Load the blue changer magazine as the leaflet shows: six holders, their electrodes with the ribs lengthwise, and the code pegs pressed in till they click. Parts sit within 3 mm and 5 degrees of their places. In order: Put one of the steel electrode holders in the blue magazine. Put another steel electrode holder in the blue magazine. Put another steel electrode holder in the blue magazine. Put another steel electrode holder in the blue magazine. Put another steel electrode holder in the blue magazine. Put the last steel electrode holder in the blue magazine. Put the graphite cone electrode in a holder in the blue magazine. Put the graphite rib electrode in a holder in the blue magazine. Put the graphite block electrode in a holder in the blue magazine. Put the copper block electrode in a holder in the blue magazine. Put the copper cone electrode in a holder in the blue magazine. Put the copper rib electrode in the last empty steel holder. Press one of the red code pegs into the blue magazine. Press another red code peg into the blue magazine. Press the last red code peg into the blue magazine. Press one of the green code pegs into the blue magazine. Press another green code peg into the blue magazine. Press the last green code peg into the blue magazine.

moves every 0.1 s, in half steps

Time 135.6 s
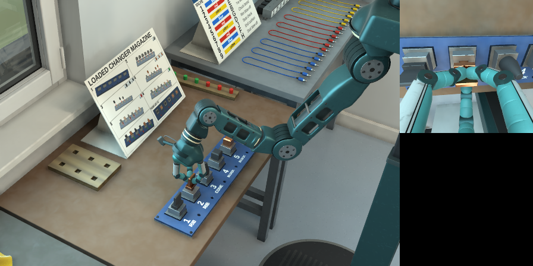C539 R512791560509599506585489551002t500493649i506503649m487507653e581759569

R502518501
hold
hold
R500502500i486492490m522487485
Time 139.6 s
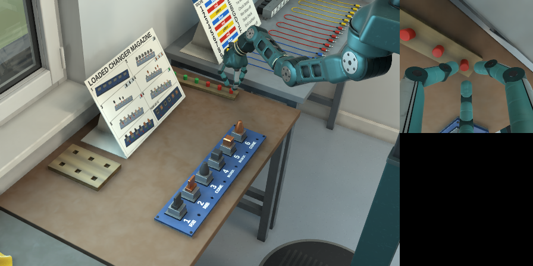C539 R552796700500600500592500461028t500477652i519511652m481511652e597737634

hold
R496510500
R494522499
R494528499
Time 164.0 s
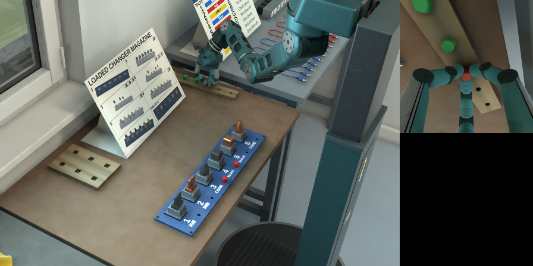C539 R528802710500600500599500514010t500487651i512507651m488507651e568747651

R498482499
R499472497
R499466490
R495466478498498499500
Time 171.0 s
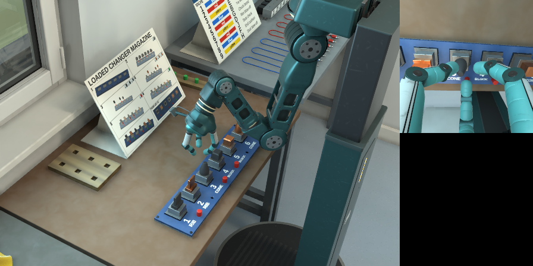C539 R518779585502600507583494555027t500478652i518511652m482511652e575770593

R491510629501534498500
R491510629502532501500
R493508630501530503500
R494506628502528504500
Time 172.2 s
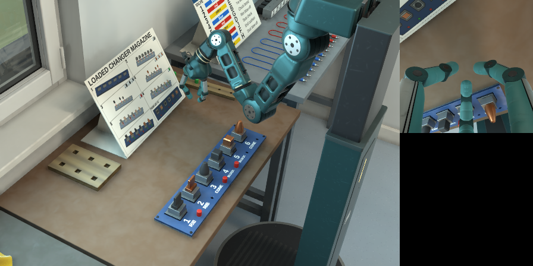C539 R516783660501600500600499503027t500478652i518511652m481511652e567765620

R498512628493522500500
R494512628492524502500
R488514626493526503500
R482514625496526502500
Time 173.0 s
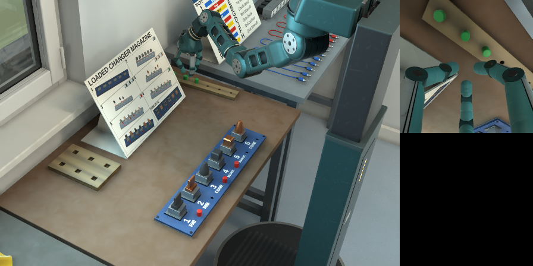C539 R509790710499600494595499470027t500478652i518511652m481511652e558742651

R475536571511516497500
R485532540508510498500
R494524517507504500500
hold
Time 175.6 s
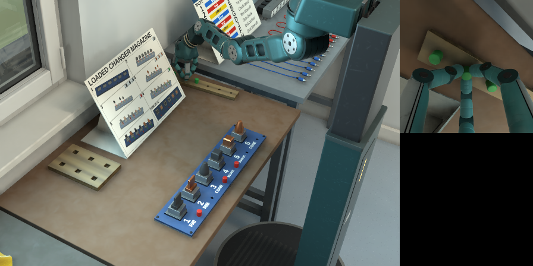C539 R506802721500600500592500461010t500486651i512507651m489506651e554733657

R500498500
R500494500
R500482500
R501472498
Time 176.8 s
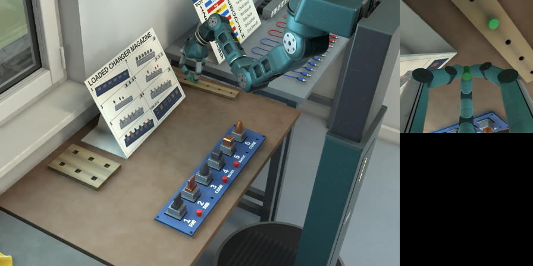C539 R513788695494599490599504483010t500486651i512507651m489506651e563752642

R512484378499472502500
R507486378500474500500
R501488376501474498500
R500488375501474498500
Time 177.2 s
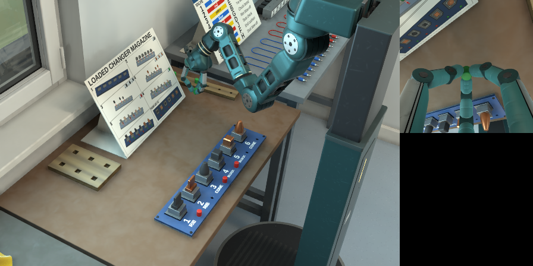C539 R515785669495600491600505502010t500486651i512507651m489506651e567762627

R500488375502474501500
R500490375502476501500
R501490373502476501500
R502490374499474502500
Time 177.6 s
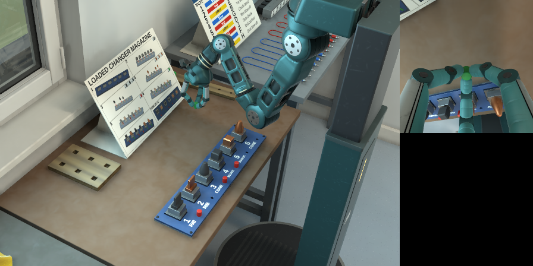C539 R516782644496600494598505520010t500487651i512507651m489506651e570767614

R504490376499474502500
R504490376497472501500
R505488378494472501500
R505486378493470503500
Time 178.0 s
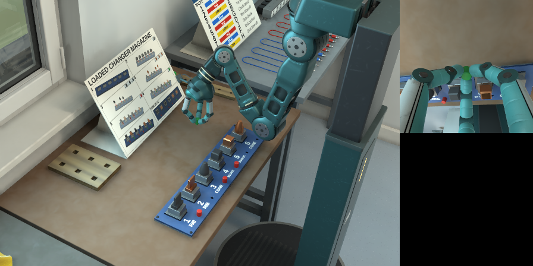C539 R517780618496600492592506538010t500486651i512507651m489506651e575770604

R506486377492470502500
R504488376491468499500
R505490374490466496500
R507494375490466496500
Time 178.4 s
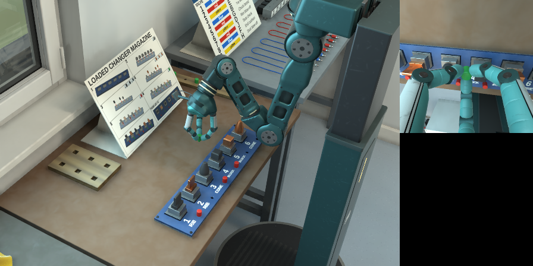C539 R519777593499599487581508557010t500487651i512507651m489506651e576770598

R510502377492466498500
R516514378495468497500
R524534385501468498500
R530554398506468501500
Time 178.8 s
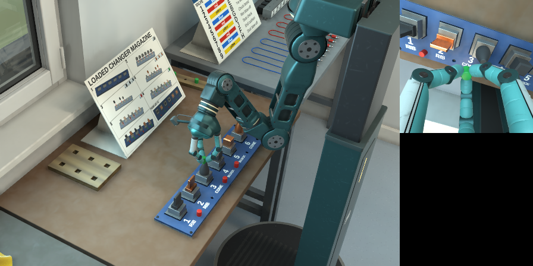C539 R522780568504599487566507575010t500487651i512507651m489506651e578771594

R532574421513470506500
R530584443518474509500
R522576471515482509500
R512558488510488506500
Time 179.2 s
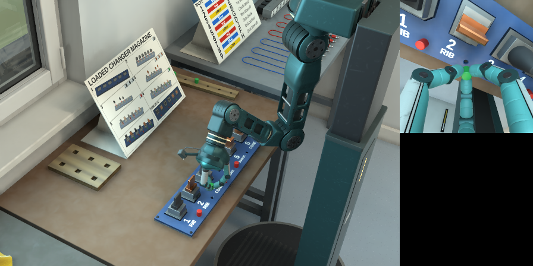C539 R529795557502600499551500586010t500486651i512507651m489506651e589771595

R504532498
R501512498
hold
hold
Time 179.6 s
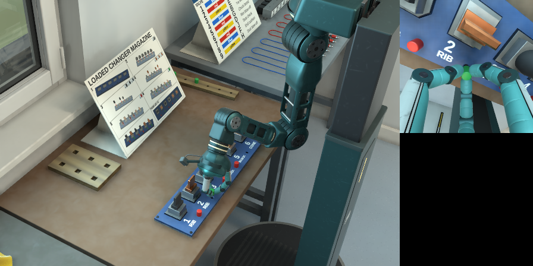C539 R529799556500600501549499587010t500487651i512507651m489506651e591771596

R501508498499500502500
R503516499498500503500
R504520500
R503518499
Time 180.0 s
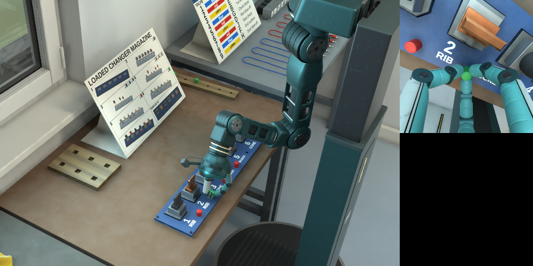C539 R530802556499600500549501587010t500487651i512507651m489506651e594771597

R500518500
R498522499t500510495i485491491m516492490
R498520499m516492490
Rm516493491
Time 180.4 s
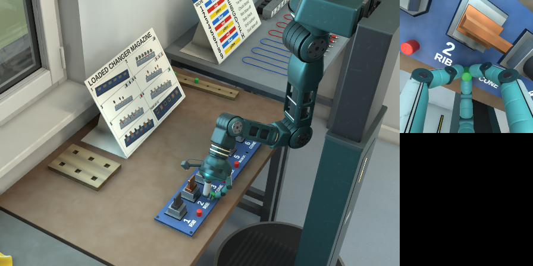C539 R530804556499600499549501587010t500487650i512507650m489506650e595771597

hold
hold
R498504499
R498498499
R498498499
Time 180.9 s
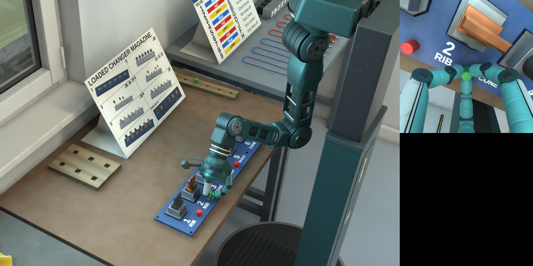C539 R530803556499600500549501587010t500487651i512507650m489507650e594771597

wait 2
Rt500506497i492495496m508495496
Rt500501500i499500500m501500500
Rt500499500i501500500m499500500
R498496499t500498500i501501500m499501500
R497478501t500498499i501501499m499501499
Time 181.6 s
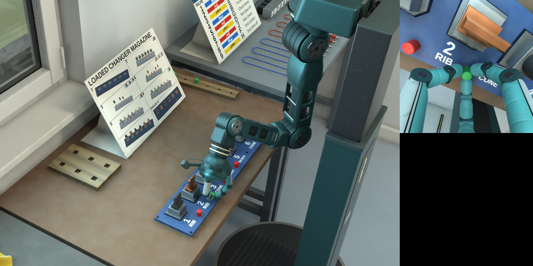C539 R530803556499600500549501587015t500485651i514508651m486508651e594771597

R493454503496502500500t500497499i502501499m498501499
R480428518489506498500t500498500m498501499
R466412536484512495500t500497501i503502501m496502501
R458414564483516497500t500496502i503502502m496502502
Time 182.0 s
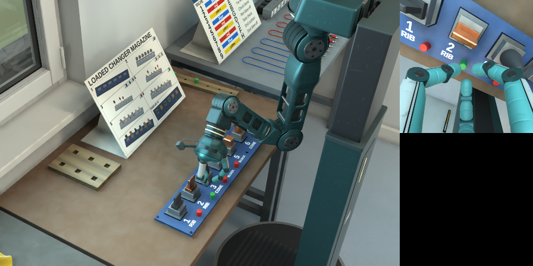C539 R525787561500600491554508584021t500481651i516509651m484509651e587771594

R457428589489518498500i503502502
R463454609497520501500m498501501
R471476619504522500500t500499500
R482500625510524499500t500499500
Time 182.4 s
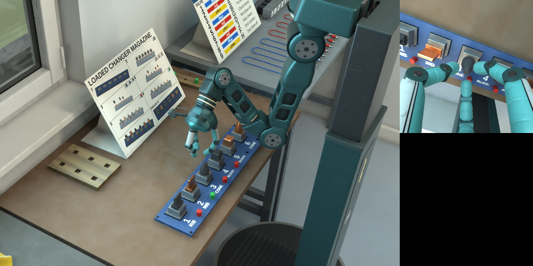C539 R518779583498599489566510575026t500479652i518511652m482511652e577770596

R486514625513528498500
R489524625512528496500
R491530626512528496500
R492532627510526495500
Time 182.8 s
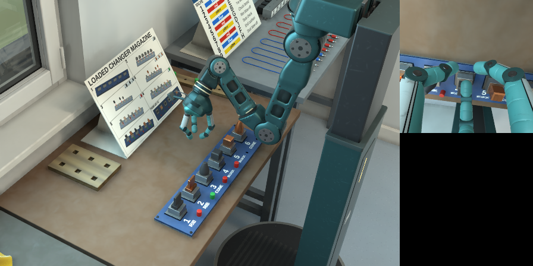C539 R515784609499600496579503561027t500478652i518511652m481511652e575770600

R493530625508526495500
R492526627505524496500
R492524627504524498500
R494520628504524498500
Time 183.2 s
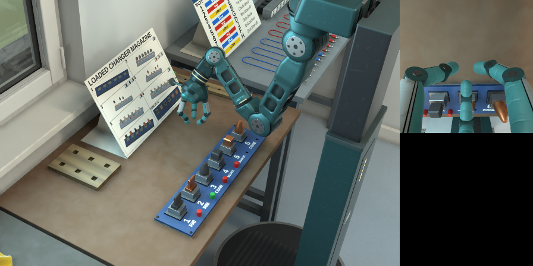C539 R514789635501600498589500546027t500478652i518511652m481511652e571768608

R496516629501522498500
R500514629500522500500
R505512630500522500500
R508510627500522500500
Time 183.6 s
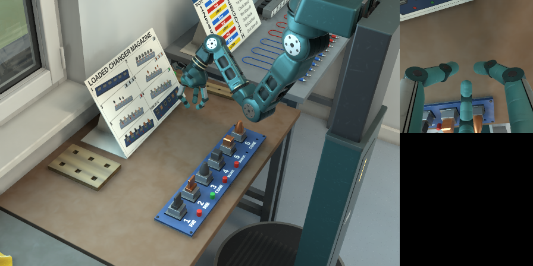C539 R514791661501600497595500532027t500478652i518511652m481511652e567764621

R508506627500522500500
R510506628500526500500
R508504627502528501500
R506504628503530499500
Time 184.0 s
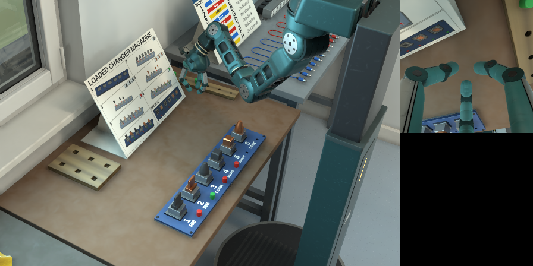C539 R516792688501600496599500514027t500478652i518511652m481511652e564756636

R506502628504532500500
R505506621506532501500
R507512607506532501500
R505520576506524501500
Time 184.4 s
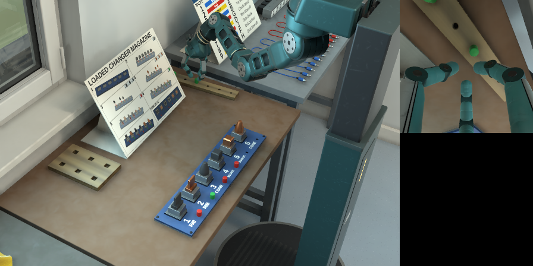C539 R517794711500600498600500491027t500478652i518511652m481511652e562745650

R503524544507514500500
R500520519
hold
hold
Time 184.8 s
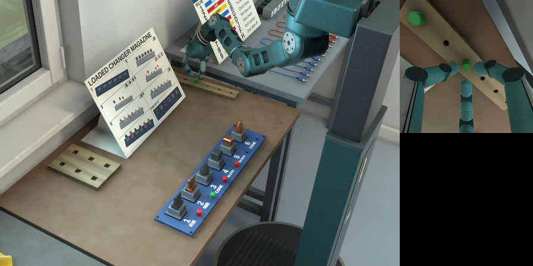C539 R517797715500600500599500487027t500478652i518511652m481511652e562742653

hold
R500512500500502500500
R502524501
R500528500
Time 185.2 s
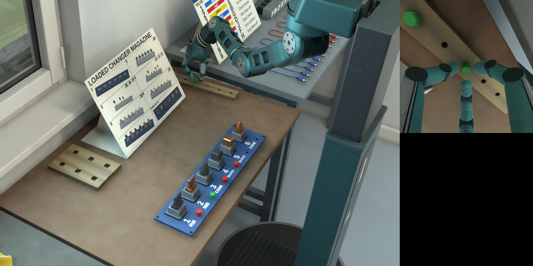C539 R517799715500600500599500487027t500478652i518511652m481511652e562742653

R499524502
R498514499
R500506500
hold
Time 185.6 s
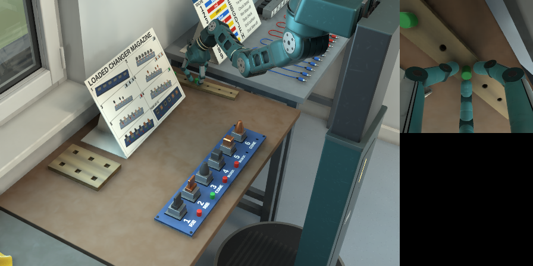C539 R517802716500600500599500487027t500478652i518511652m481511652e562742653

hold
Rt500502500i498499500m502499500
Rt500508500i493496500m507496500
Rt500507500i495497500m505497500
Rt500504498i494497497m506497497
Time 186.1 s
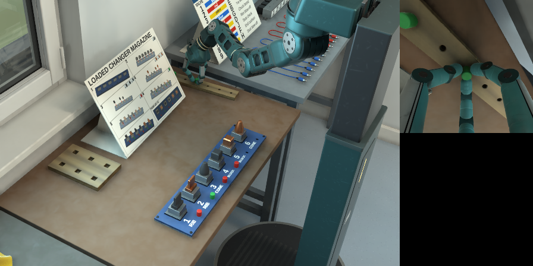C539 R517802716500600500599500487016t500484652i514508653m486508652e562742653

Rt500501500i498499500m501499500
hold
Rt500506498i493496497m507496497
Rt500511494i485491491m515491491
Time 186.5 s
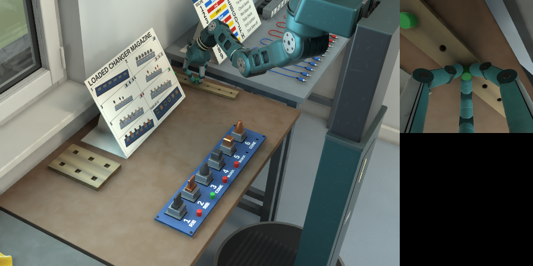C539 R517802716500600500599500487012t500486652i512507652m488507652e562742653

Rt500509495i488493492m513493492
R500498500m512493493
R500494500i488493493
R500482500t500509496
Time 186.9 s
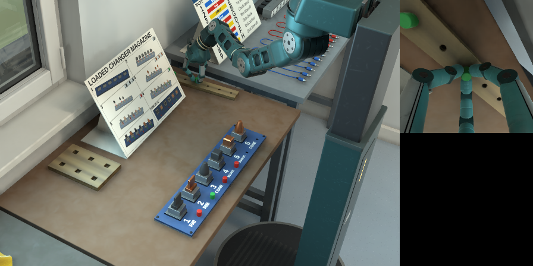C539 R517802716500600500599500487011t500486651i512507651m488507651e562742653

R501472498
R502464497i487493493m513493493
R505464491
R514472478498502499500t500510495i487492492m513492492
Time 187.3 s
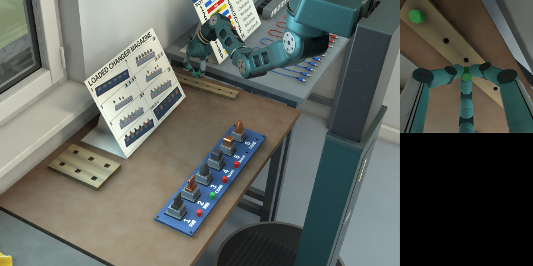C539 R518794714500600500599501486011t500486651i512507651m488507651e562743652

R526484457498506499500i486492492m514492492
R543488435498508499500t500511494i485491491m515491491
R554488416499508497500t500512494i484490490m516491490
R557488411499510497500
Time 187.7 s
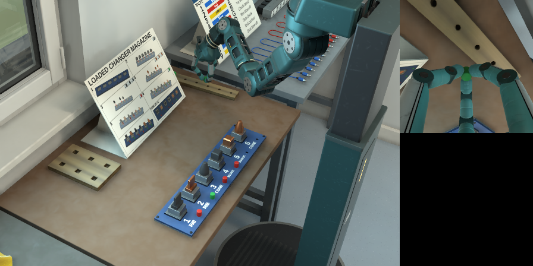C539 R527792700500600500598500481010t500487651i511507651m488507651e568754642

R555492414499510497500
R544494433499508497500
R529496452498504496500
R515498476
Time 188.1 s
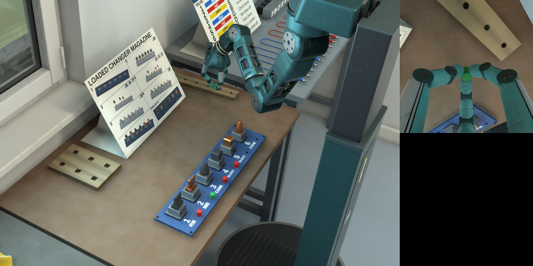C539 R535790688502600500597498477010t500487651i511507651m488507651e574762630

hold
hold
hold
B499500499
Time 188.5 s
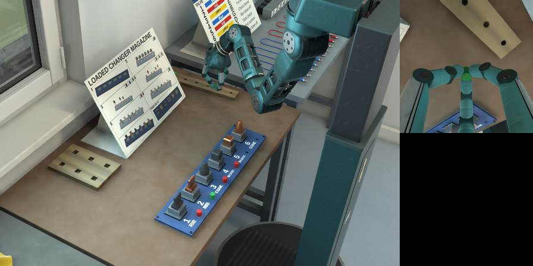C539 R535790687502600500597498477010t500487651i511507651m488507651e574762629

B491500500
B476500500
B460500501
B449500500
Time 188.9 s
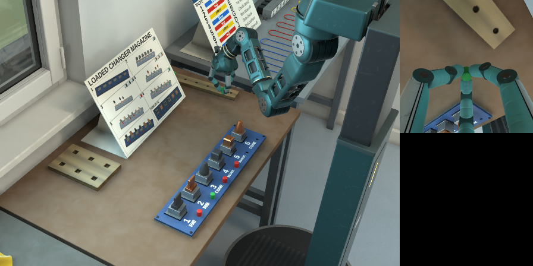C539 R544791682503600499597497477010t500487651i511507651m488507651e581762625

B445500501
B449500501
B460500501
R493504503 B476500500
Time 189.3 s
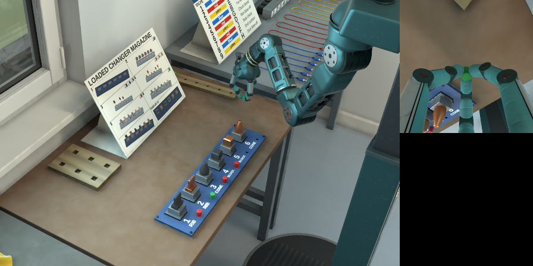C539 R562790671502600500597498477010t500487651i511507651m488507651e599762614

hold
hold
hold
hold
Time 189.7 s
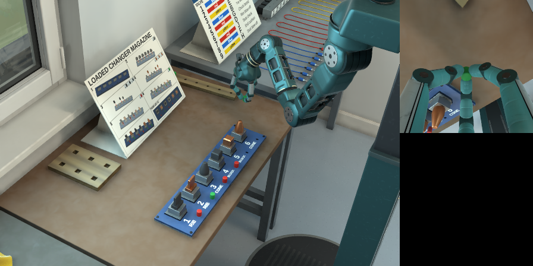C539 R561791671502600500597498477010t500487651i511507651m488507651e601762613

hold
R509498477502504501500
R515502453502510501500
R523506420499516502500
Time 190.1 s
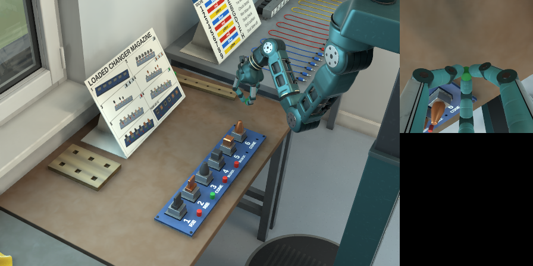C539 R564791665502600500596499472010t500487651i511507651m488507651e602765609

R531504397501520503500
R539504383502524501500
R540506381502524501500
R526514394500522500500
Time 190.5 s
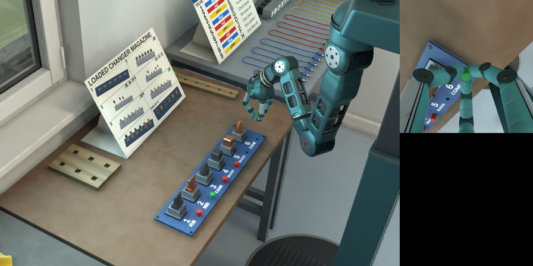C539 R571792641500600502590501457010t500487651i511507651m488507651e611771587

R509522409497516501500
R499532441497510501500
R498536468497506501500
R499524490
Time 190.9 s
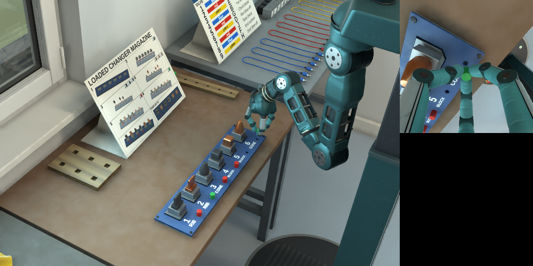C539 R572798630500600500587500451010t500487651i511507651m488507651e619771573

R499510497
hold
hold
R499510502
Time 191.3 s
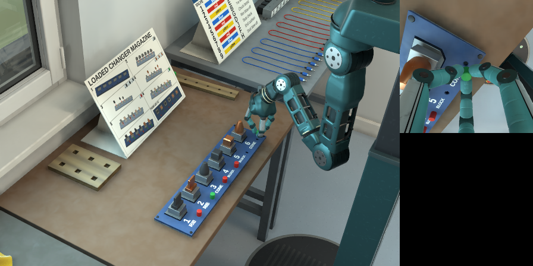C539 R572798630500600500587500451010t500487651i511507651m488507651e619771572

R498518503499500502500
R499522502
R499522502
R500522500
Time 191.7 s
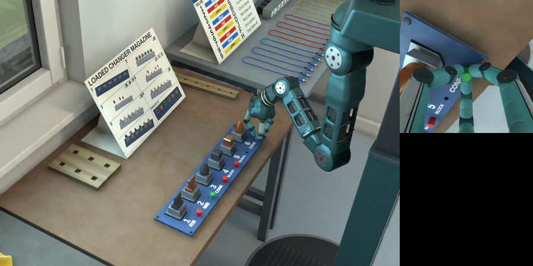C539 R571802631499600500587501451010t500487651i511507651m488507651e620771571

R500522500
R500520500
hold
hold
R500504500
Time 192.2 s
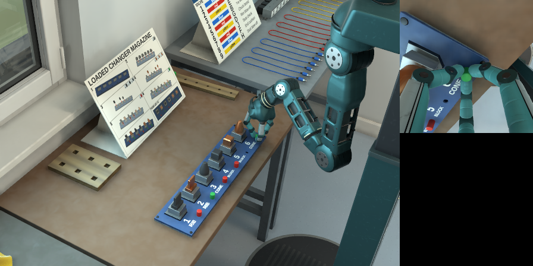C539 R571804631498600500587501451010t500487651i511506651m488507651e620771570

R500496500
hold
hold
hold
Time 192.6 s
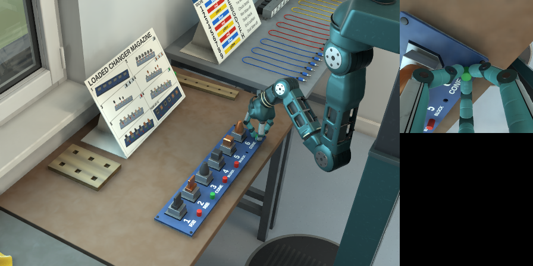C539 R571803631499600500587501451010t500487651i511507651m488507651e620771570

Rt500506497i492495496m509495496
Rt500501500i499500500m501500500
Rt500499500i501500500m499500500
R500494500t500499500i501501500m499501500
R499476502t500498499i501501499m499501499
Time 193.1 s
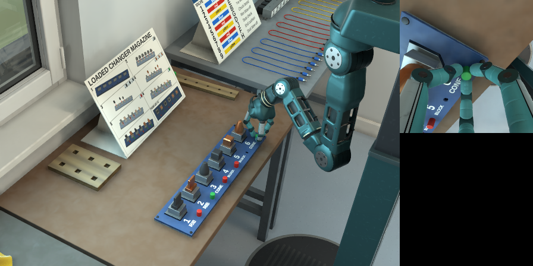C539 R571802630499600500587501451015t500484652i513508652m486508652e620771571

R500456507t500498499i502501499m498501499
R500444523500502500500t500496500i504502500m497502500
R496442537500504500500t500496501i504503501m496502501
R477446549500500500500t500496501i504502501m497502501
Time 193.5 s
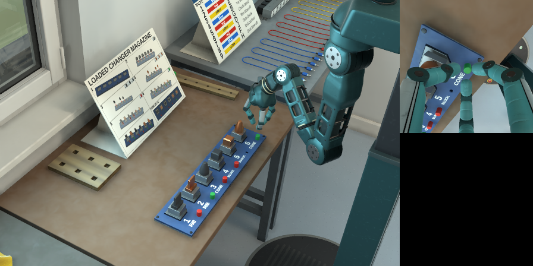C539 R571791636498600500586501449022t500480652i517510652m483510652e615771578

R461452551499494497500t500497501
R458460545499492497500m498501501
R465468535498494499500
R481482519
